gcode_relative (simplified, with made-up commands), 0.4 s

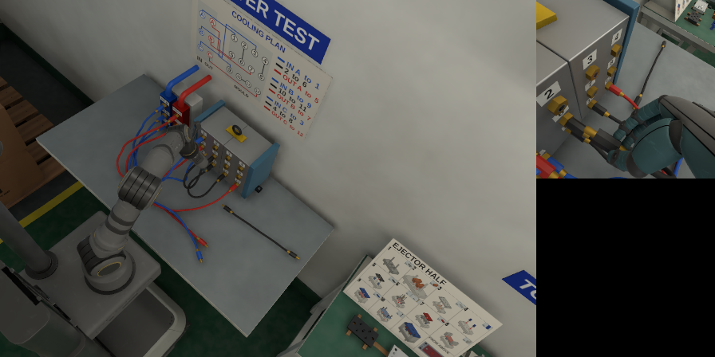R 526 74 180, 32 38 -87, 2 -92 -39, 10, tips 12 27 104, 19 50 105, 4 49 106. Base. Camera -75 -430 1392, 50 19 -84, 61 -77 19

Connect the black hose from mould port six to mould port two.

G91 G1 X19.0 Y-0.8 Z-0.6 A0.2 B-0.2 C-0.9 S0.0
